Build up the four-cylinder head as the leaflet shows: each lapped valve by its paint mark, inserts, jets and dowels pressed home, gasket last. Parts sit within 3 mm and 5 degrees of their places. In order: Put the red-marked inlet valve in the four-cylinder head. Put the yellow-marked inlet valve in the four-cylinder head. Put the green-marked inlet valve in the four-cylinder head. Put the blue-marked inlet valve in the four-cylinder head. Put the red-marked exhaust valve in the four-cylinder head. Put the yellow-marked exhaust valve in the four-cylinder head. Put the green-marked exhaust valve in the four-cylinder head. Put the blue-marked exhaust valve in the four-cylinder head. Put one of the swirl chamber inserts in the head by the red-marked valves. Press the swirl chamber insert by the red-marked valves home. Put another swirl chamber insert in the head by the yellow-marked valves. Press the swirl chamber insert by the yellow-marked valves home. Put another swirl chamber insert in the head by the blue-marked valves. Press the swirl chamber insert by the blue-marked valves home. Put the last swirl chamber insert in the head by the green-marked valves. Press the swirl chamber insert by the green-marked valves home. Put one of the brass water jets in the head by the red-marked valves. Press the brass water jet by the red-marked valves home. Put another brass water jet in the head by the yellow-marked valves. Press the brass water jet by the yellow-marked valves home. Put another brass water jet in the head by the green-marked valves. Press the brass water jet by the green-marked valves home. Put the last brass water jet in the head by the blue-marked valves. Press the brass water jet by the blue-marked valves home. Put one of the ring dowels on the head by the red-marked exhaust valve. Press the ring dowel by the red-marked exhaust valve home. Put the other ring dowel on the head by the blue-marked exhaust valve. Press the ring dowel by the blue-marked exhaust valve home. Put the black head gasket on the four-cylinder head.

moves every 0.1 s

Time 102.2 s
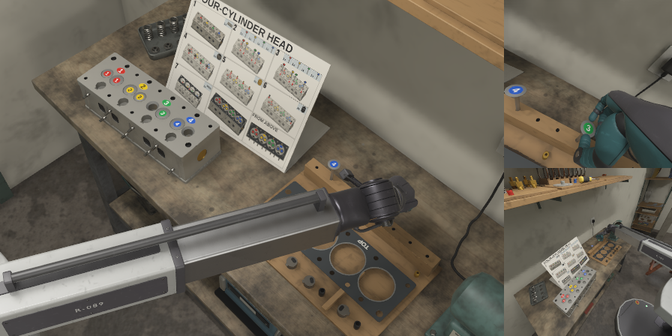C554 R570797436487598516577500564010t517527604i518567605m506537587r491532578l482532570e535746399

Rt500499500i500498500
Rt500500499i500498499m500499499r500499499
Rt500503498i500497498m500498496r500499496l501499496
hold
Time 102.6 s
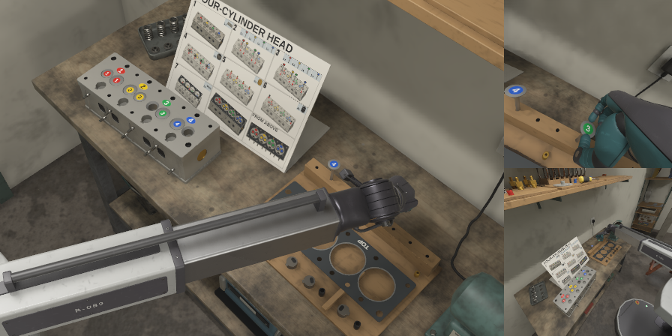C554 R570797436487598516577500564008t517527603i518566605m506535584r492531576l482532568e535746399

Rt501504499i501496498m500498496r500499496l502499496
Rt500504499m500498496r500499496l502500496
Ri501496499m500498496r500499496l501500496
Ri500496500m500499496r500499496l501499496
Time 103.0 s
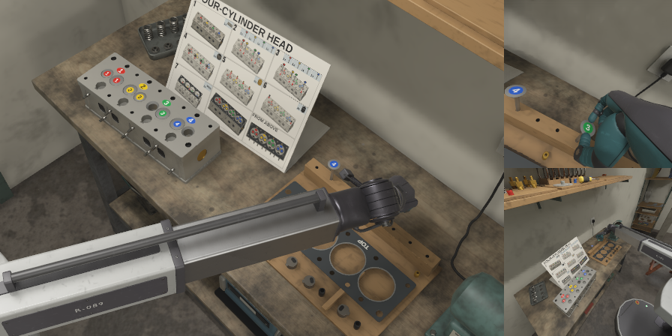C554 R570796436487598516577500564005t518529604i518564604m506533580r492530572l483531563e535745399

Ri500496499m500499496r500499496l500500497
R500497500m500499496r500499496l501500497
R500490500m500499496r500499496
R501483500
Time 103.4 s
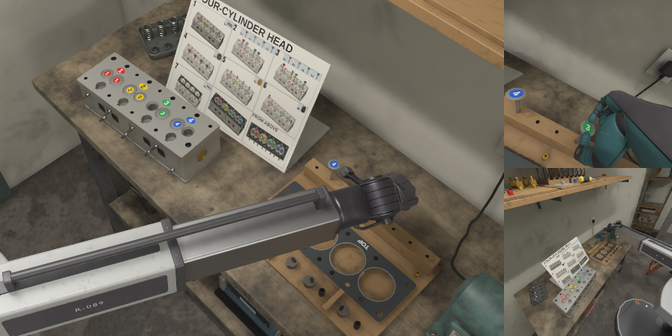C554 R570794436487598516577500564004t518529604i518565605m507532575r492529568l484531559e535744399

R500480499m500501498r500500497
R500480499
R500480500
R496482502
